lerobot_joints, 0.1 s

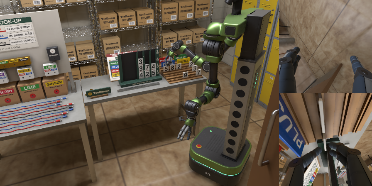R joints -5 24 99 -6 -80 -134, 681 -132 869, 20 39 -90, -84 54 4, 18, tips 0 -18 145, 12 17 147, -12 17 147. L joints 90 -17 121 0 -107 -1, 86 562 693, 1 59 -81, -2 -81 -59, 126, tips 0 75 145, 12 -74 147, -12 -74 147. Torso joints 501. Base. Camera -478 1674 1760, 56 -66 -49, -78 -62 -6
{"right_j1.pos": -4.6, "right_j2.pos": 24.3, "right_j3.pos": 99.1, "right_j4.pos": -6.3, "right_j5.pos": -79.5, "right_j6.pos": -133.6, "right_grip.pos": 14, "right_thumb_x.pos": 0.0, "right_thumb_y.pos": -18.0, "right_thumb_z.pos": 145.3, "right_index_x.pos": 11.5, "right_index_y.pos": 17.0, "right_index_z.pos": 146.8, "right_middle_x.pos": -11.5, "right_middle_y.pos": 17.0, "right_middle_z.pos": 146.8, "left_j1.pos": 89.5, "left_j2.pos": -17.2, "left_j3.pos": 120.6, "left_j4.pos": 0.2, "left_j5.pos": -107.3, "left_j6.pos": -0.7, "left_grip.pos": 100, "left_thumb_x.pos": 0.0, "left_thumb_y.pos": 75.2, "left_thumb_z.pos": 145.4, "left_index_x.pos": 11.5, "left_index_y.pos": -74.1, "left_index_z.pos": 146.5, "left_middle_x.pos": -11.5, "left_middle_y.pos": -74.1, "left_middle_z.pos": 146.5, "t1.pos": 500.8, "forward.pos": 0.0, "left.pos": 0.0, "turn_left.pos": 0.0}

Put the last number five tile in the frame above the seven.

{"right_j1.pos": -4.6, "right_j2.pos": 24.0, "right_j3.pos": 98.3, "right_j4.pos": -6.4, "right_j5.pos": -78.5, "right_j6.pos": -133.5, "right_grip.pos": 14, "right_thumb_x.pos": 0.0, "right_thumb_y.pos": -17.6, "right_thumb_z.pos": 145.2, "right_index_x.pos": 11.5, "right_index_y.pos": 17.1, "right_index_z.pos": 146.8, "right_middle_x.pos": -11.5, "right_middle_y.pos": 17.1, "right_middle_z.pos": 146.7, "left_j1.pos": 89.5, "left_j2.pos": -17.3, "left_j3.pos": 120.6, "left_j4.pos": 0.2, "left_j5.pos": -107.3, "left_j6.pos": -0.7, "left_grip.pos": 100, "left_thumb_x.pos": 0.0, "left_thumb_y.pos": 75.2, "left_thumb_z.pos": 145.4, "left_index_x.pos": 11.5, "left_index_y.pos": -74.1, "left_index_z.pos": 146.5, "left_middle_x.pos": -11.5, "left_middle_y.pos": -74.1, "left_middle_z.pos": 146.5, "t1.pos": 500.8, "forward.pos": 0.0, "left.pos": 0.0, "turn_left.pos": 0.0}
